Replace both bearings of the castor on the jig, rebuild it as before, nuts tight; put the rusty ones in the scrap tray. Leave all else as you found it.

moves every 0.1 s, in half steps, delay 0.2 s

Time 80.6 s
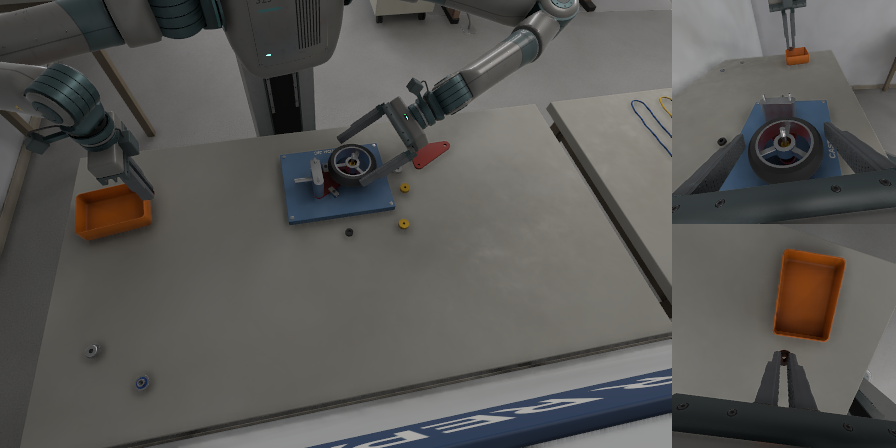C562 R396661350500600500468500595011e320606386 L511665379418548467462500593128e629619457

R389512476499498501500e474510566
R417506480e485506543 L500498503
R444504487e492502526
R473500494e496500510
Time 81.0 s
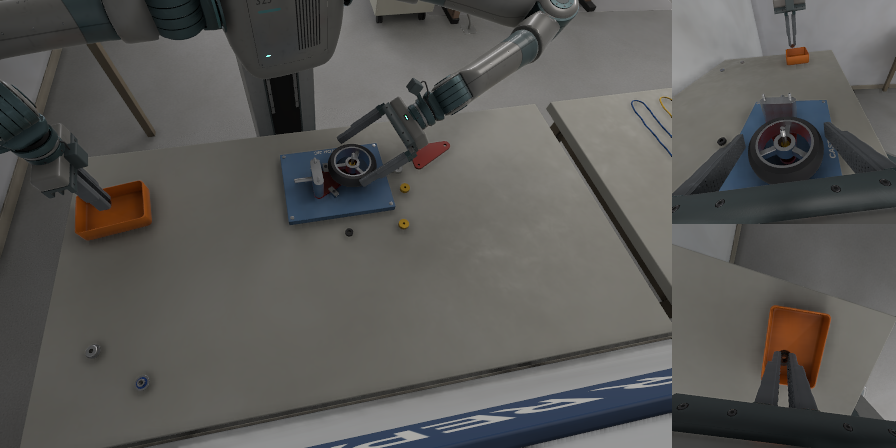C562 R374664345501600500467500595011e313607404 L511665379418548467462500593128e629620457

Re499500501
R499498501
hold
hold
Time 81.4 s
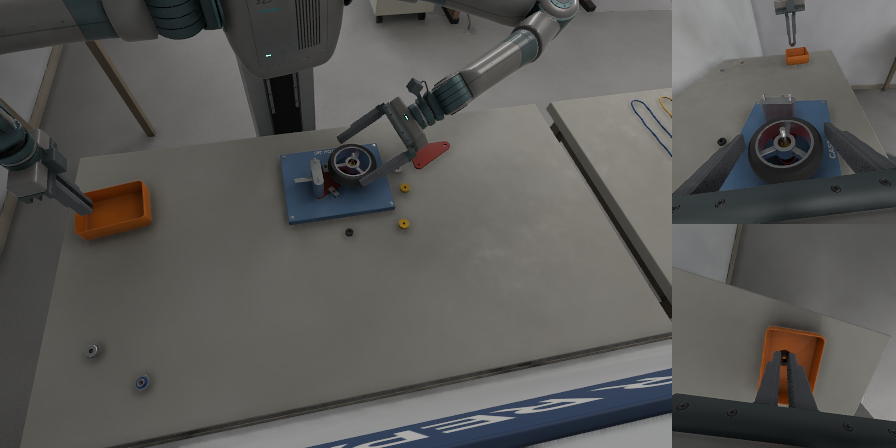C562 R366665343500600500467500594011e312608408 L511665379418548467462500593128e629620457

hold
hold
R506498503 L503498503
hold
L503500503
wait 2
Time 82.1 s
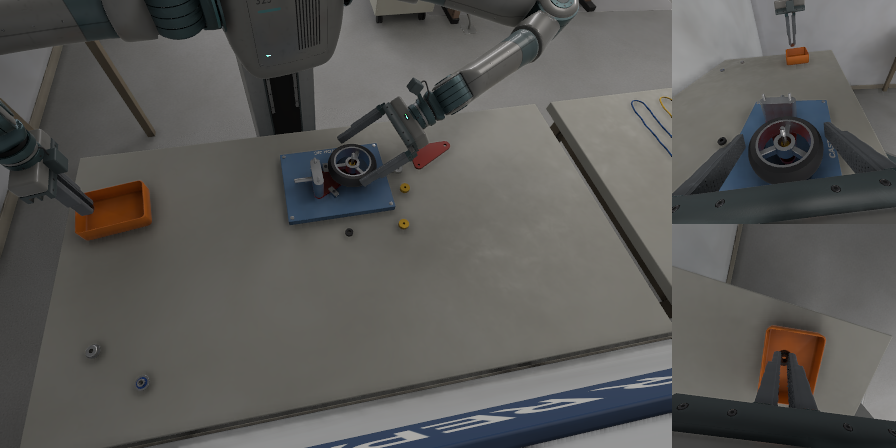C562 R367665343500600500467500594011e312608407 L512665379418548467462500593128e629620457

hold
R501512501 L500486503
R501528501 L500472503499500499500
R500554503 L500458503501500490500
R500566503 L502456504505502477460
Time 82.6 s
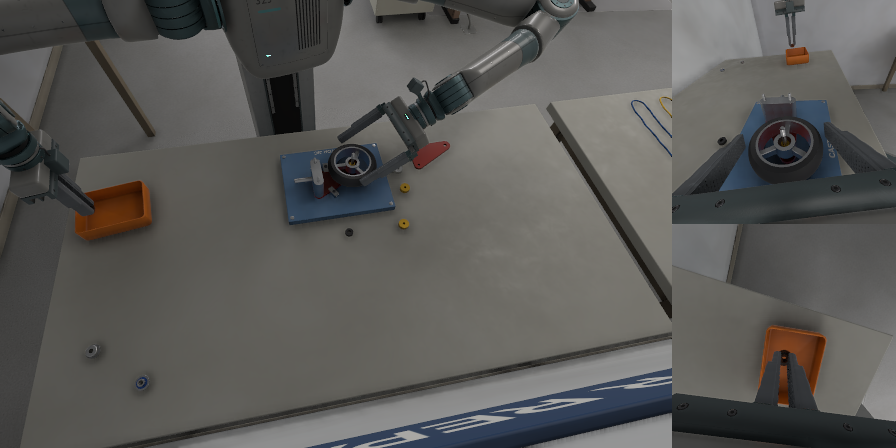C562 R367666343500600500467500594011e312608407 L512664379418548467462500593128e629620457

R500562503 L503464506510506454460e483414436
R501544501 L509476505516510433460e464390398
R501522501 L512480505520512420500
R499508501 L513480504522512414500
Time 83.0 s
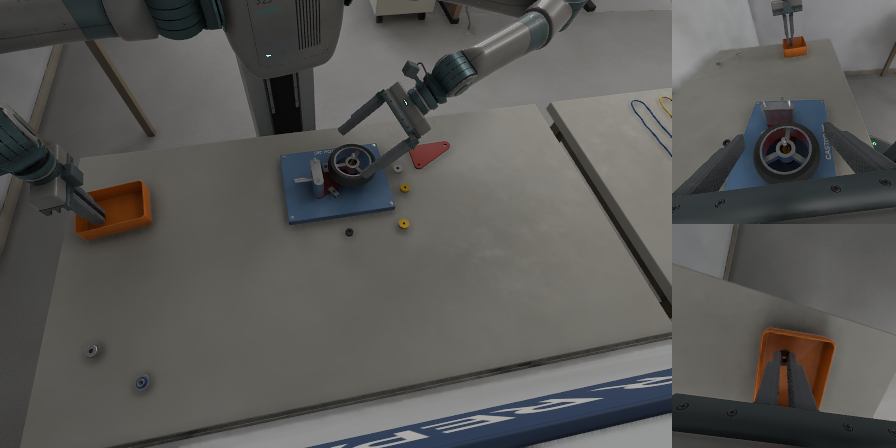C562 R367677343500600500467500594011e312608408 L512658380427562471464502593128e629610453

R499502501 L510482504524514413500
L506482503525514414460
R500500503 L500488503525514423460e349374363
R500500503500500500511e501504496 L497490503523514434500
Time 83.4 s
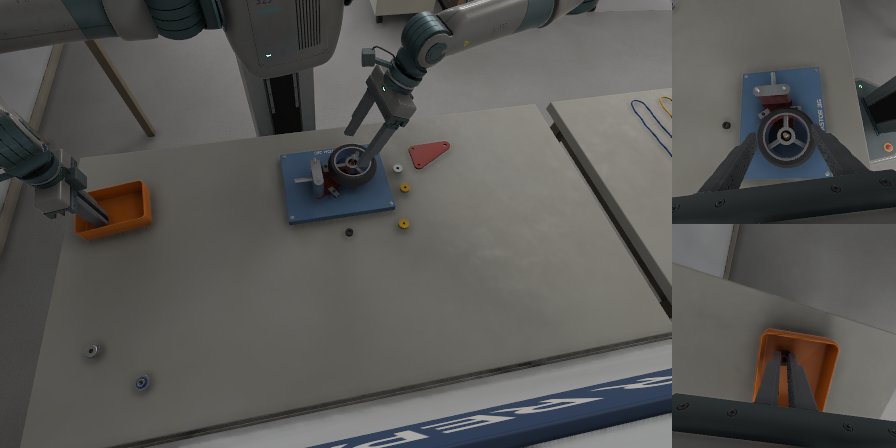C562 R367679343500600500467500594011e312608408 L514655380465593486474505596083e616587430

L497496503515510457500
hold
L503498503
hold
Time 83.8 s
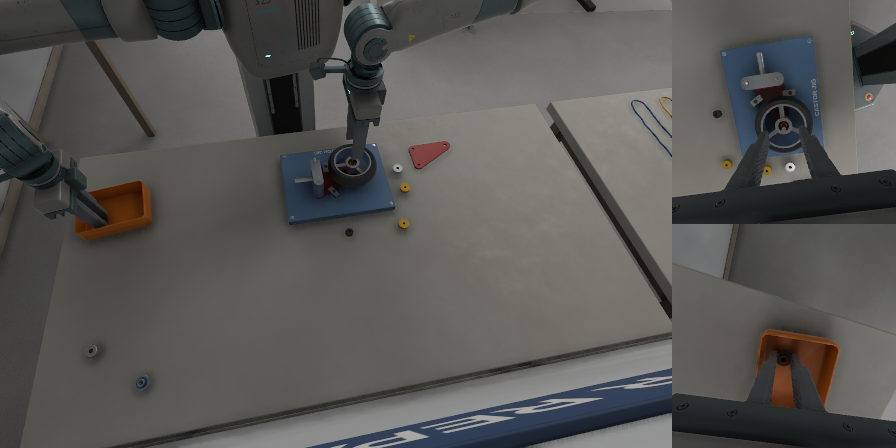C562 R367679343500600500467500594022e312608408 L513653380500600500482500598048e593568409

hold
hold
hold
hold
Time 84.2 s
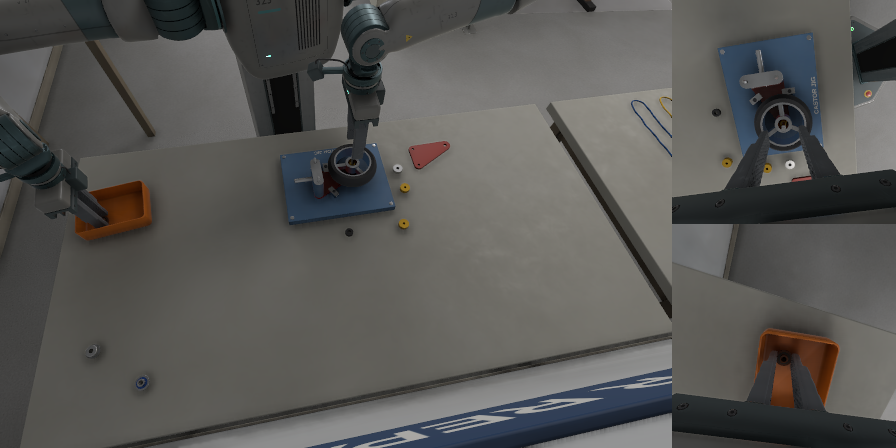C562 R367679343500600500467500594022e312608408 L514653380500600500482500598048e591568408

R501490501 L500510503
R501478501 L499522501
R501456501 L499536501
R501440501 L499544501
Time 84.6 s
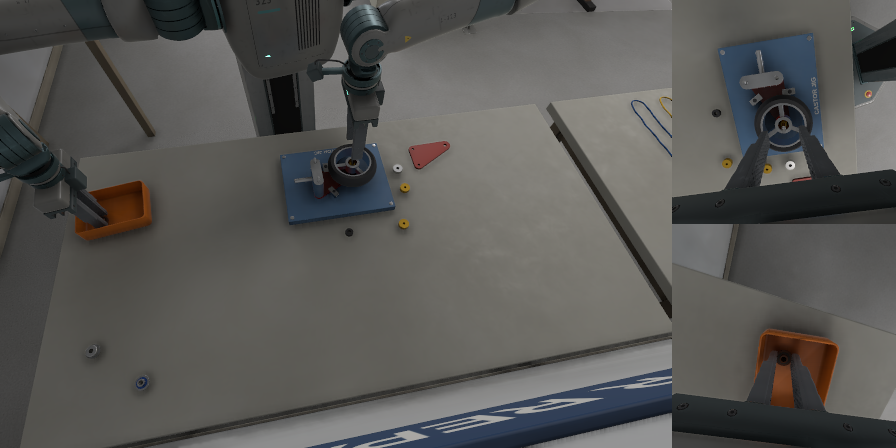C562 R367678343500600500467500594022e311608408 L513654380500600500482500598048e591568408

R500428503 L501548501
R500426503 L503548503
R502440504 L501542501
R503458503 L500532503e497516489
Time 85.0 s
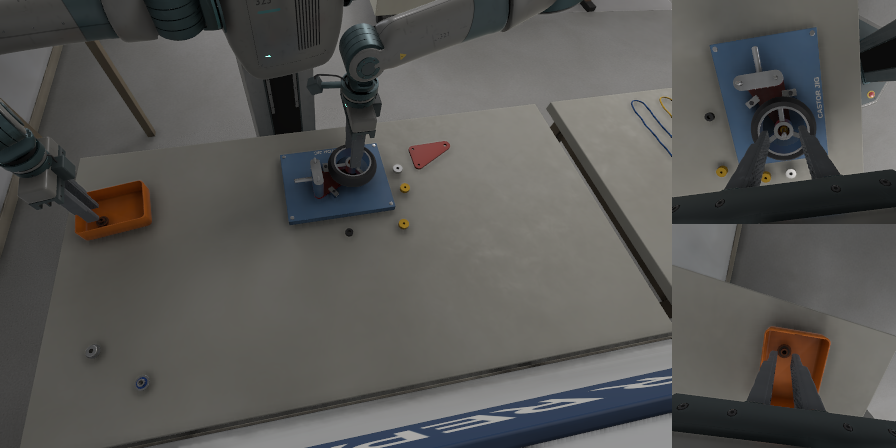C562 R367668343500600500467500594022e312608408 L513662380500600500482500598048e591573406

R500478503e501502490 L500520503
Re501504493 L501510501
R500496503
hold
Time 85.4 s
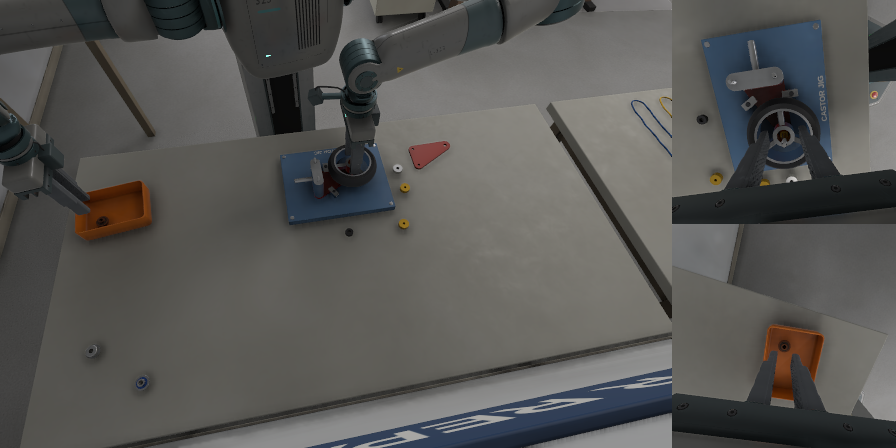C562 R367661343500600500467500594022e312607407 L513668380500600500482500598048e591576404

hold
L501500501500498500460
L500502503500498500460
L500502503500500500460
hold
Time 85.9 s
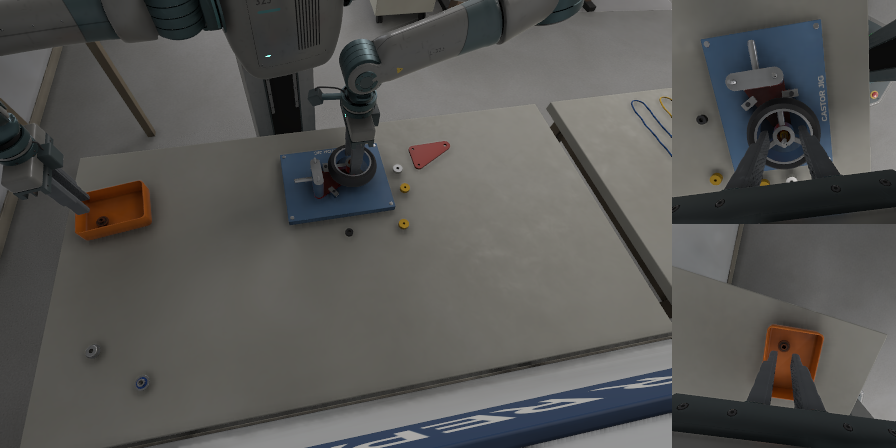C562 R367661343500600500467500594022e312608406 L513668380500600500482500598040e591576404

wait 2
L500492503
L500480503
L500464503
L501448501
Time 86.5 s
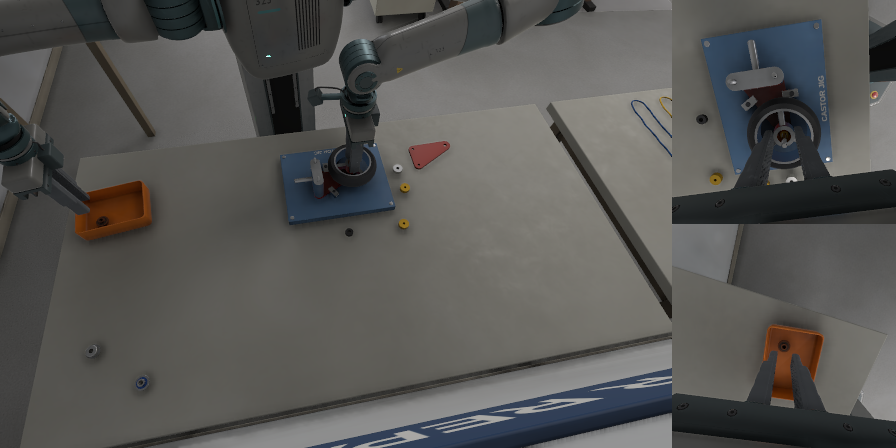C562 R367661343500600500467500594022e312608407 L513668380501600500482500598035e591576404

L500442503
L501440501
L501444501
L501452501e500472511
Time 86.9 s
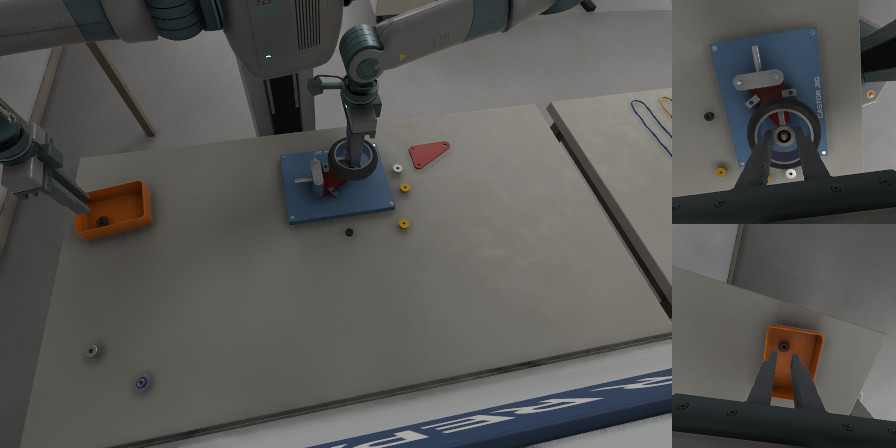C562 R367661343500600500467500594022e312608407 L513660380501600500482500598035e591573405

L500462503e497476509
L500470503e497482506
L500480503e497490503
Le499496501
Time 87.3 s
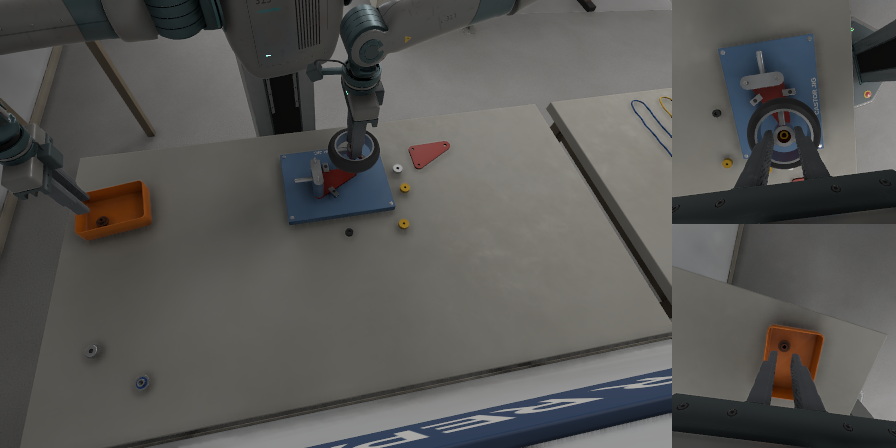C562 R367661343500600500467500594022e312607407 L513653380500600500482500598035e591568408

hold
hold
hold
L505494494
L508494486
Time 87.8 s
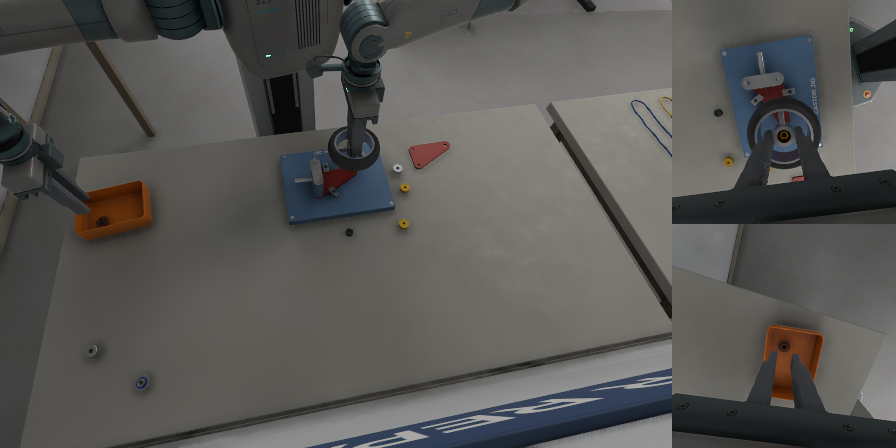C562 R367661343500600500467500594022e312607407 L513652380500600500482500598035e591567408

L512494475
L513490471
L513470471
L512450473499498501500
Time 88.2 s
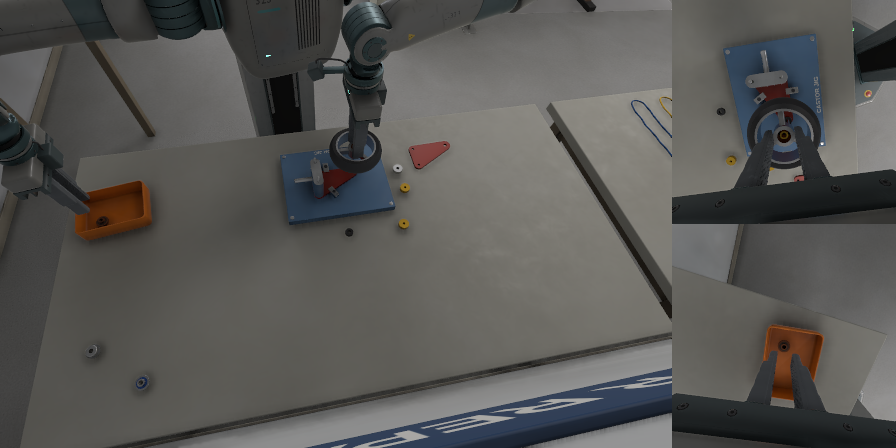C562 R367661343500600500467500594022e312607407 L514652377500600500482500598035e591567408

L506446481496490507500e512482519
R504496504501500499497 L501458490492480517500e527490530
R514494505504500493500 L494470495490464532500e554512545
R533490509506500484500 L493476496490452543500e570528557
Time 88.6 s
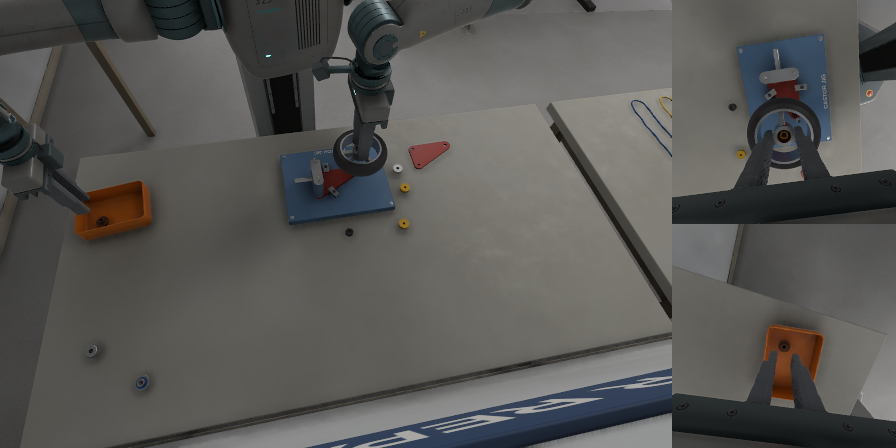C562 R367661343500600500467500594022e312607407 L516646372499600500480500598035e592566410

R561482513510498471500 L490476496492444550500e577540564
R593474518514498461500 L490472496496444554500e576546568
R621466522518498454500 L487472496499444557500e575554569
R640460526518498451500 L488470495504446558500e569556570
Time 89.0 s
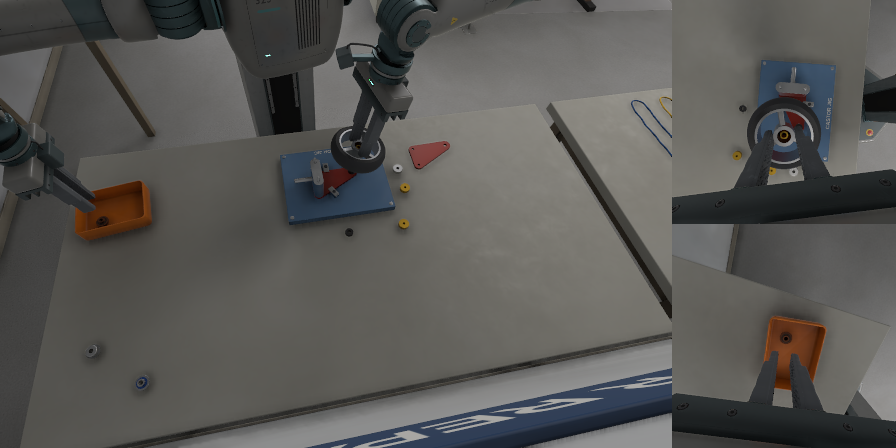C562 R372660344508600504467499594019e312607406 L515642371478597491456498590035e603569419

R650456527519498450500 L489470498508448559500e565564568
R651452528518498448500 L491468497511450562500e558562570
R651450528519498447500 L492468500517454564500e554568569
R651450528519500447500 L492466500518456566500
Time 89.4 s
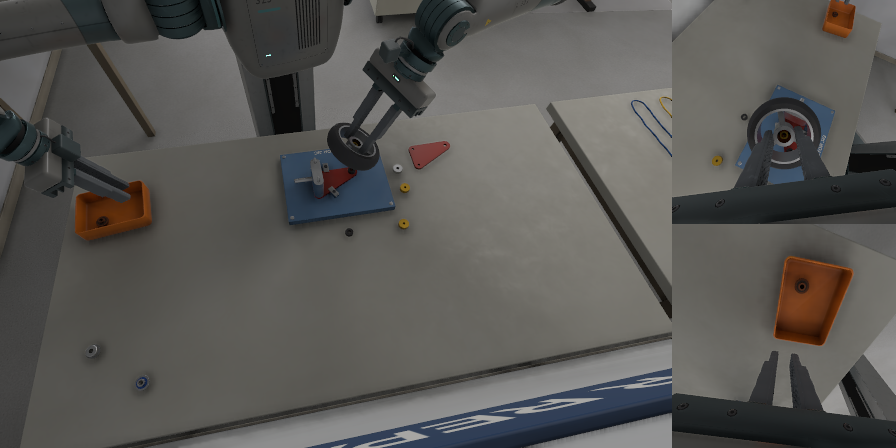C562 R394654348535593515465498594019e314607400 L512638369451585480433478571035e615579431

R650450527521500448500 L490466502522460567500
R650450527519500447500 L492466503524464568500
R650448527519498447500 L493466505527468568500
R648446526518500448500 L495466506528472570500
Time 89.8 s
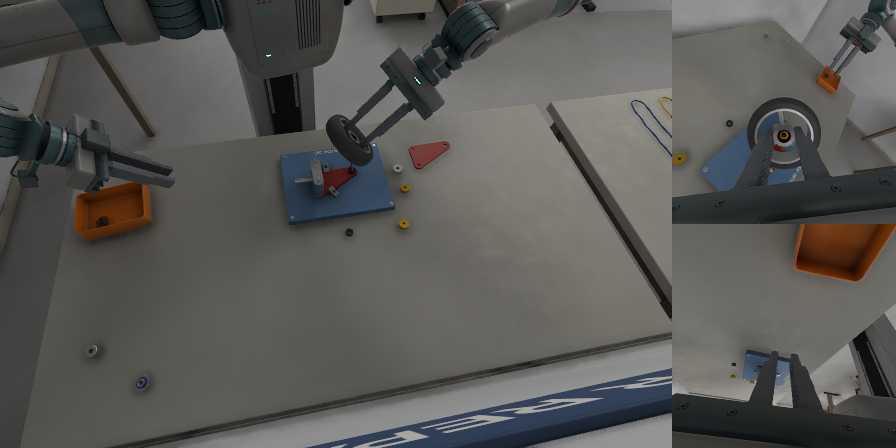C562 R420646353561575525464498593019e317607393 L510633369429564471431445547035e624590443

R648446526518500448500 L495466509531476570500
R645446526518500448500e543504430 L496466510532480571500e508570529
R644446524518500446500 L496468513534484569500e503612535
R638446522518500448500 L498470511531488564500
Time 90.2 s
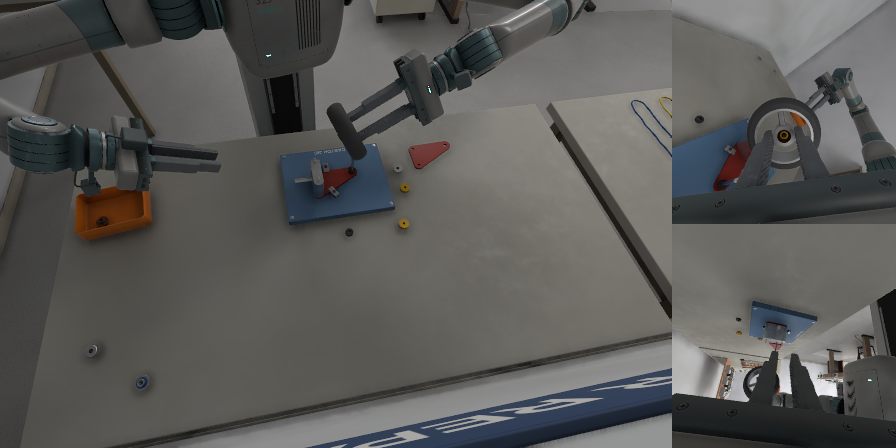C562 R446637357580550534462498593019e322607383 L509628369413536465455414524035e628606452

R614456518514502458500e554534430 L499478513525494550500e495602523
R590466515510502468500e546552444 L500484511515496533500e491588519
R567474513508502474500e540564460 L497488509508500518500e493558510
R559476513508500477500e540568463 L493490510505500513500
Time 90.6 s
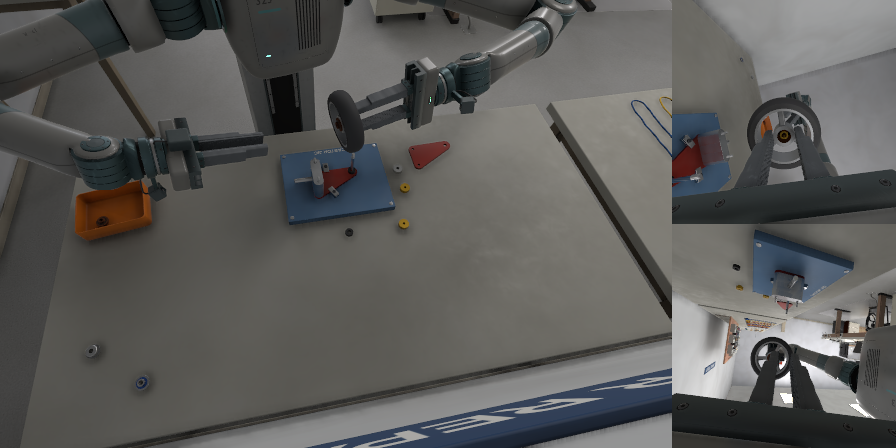C562 R470629361590521538461499592019e331610370 L509623371408508462489401504035e629623458

R566478515506500479500e548572460 L496490507502500513500
R580478520505500483500e560576452
R582480524504502487500e569568452
R566486523503502491500
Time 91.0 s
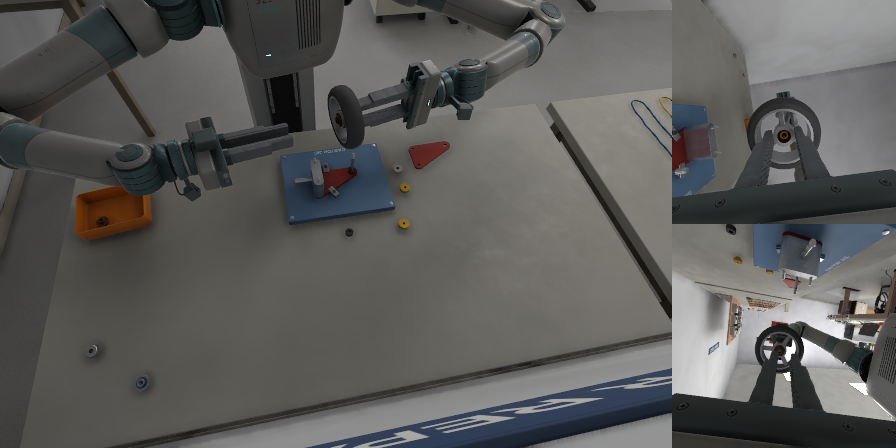C562 R482624363592507539461500592019e339620363 L508622372408501462498400500035e628630460

R542492517
hold
hold
hold
